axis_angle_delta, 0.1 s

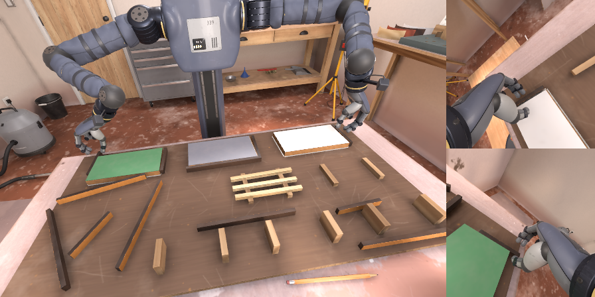R 385 -449 53, -1 -13 -99, 1 -99 13, 31, tips 16 24 124, 24 70 125, 6 69 125, -10 40 66, -21 39 59. L 455 445 59, 0 -43 -90, 1 -90 43, 31, tips 15 -24 124, 23 -70 126, 6 -69 125, -10 -40 66, -21 -39 60. Base. Camera 1009 -45 482, -78 7 -63, 14 99 -6

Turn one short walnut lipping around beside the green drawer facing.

right position: -0.2 0.2 -1.0; rotation: -0.49 -0.75 -0.45 1.1; gripper: 2.2; thumb: -0.1 0.5 0.0; index: 0.0 -0.4 0.0; middle: 0.1 -0.4 0.0; ring: 0.0 0.0 0.0; little: 0.0 0.0 0.0
left position: 0.0 0.0 0.0; gripper: 3.1; thumb: 0.0 0.0 0.1; index: 0.0 0.0 0.0; middle: 0.0 0.0 0.0; little: 0.0 0.0 0.0
base: 0.0 0.0 0.0
